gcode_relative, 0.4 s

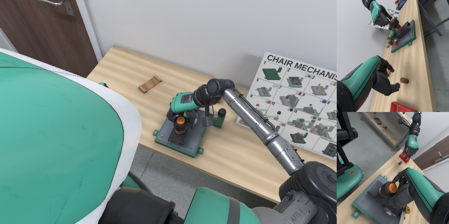R 408 -26 949, 0 -1 -100, -19 98 -1, 28, tips 15 17 124, 15 75 125, 6 44 66, -10 40 59, -21 40 53. L 383 262 910, 34 -1 -94, -47 86 -18, 23, tips 15 -20 124, 15 -73 125, 6 -43 74, -10 -40 66, -22 -39 60. Base. Camera 9 -166 1664, 49 23 -84, 41 -91 -1

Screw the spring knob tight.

T1 G91 G1 X-0.6 Y-0.2 Z0.2 A0.0 B0.1 C-43.2 S12.7
T1 M100 (middle) 0.0 0.5 -2.7
T1 M100 (ring) 0.1 0.9 -1.1
T1 M100 (little) -0.3 0.7 -1.2
T2 G91 G1 X0.0 Y0.0 Z0.0 A0.0 B0.0 C0.0 S23.0
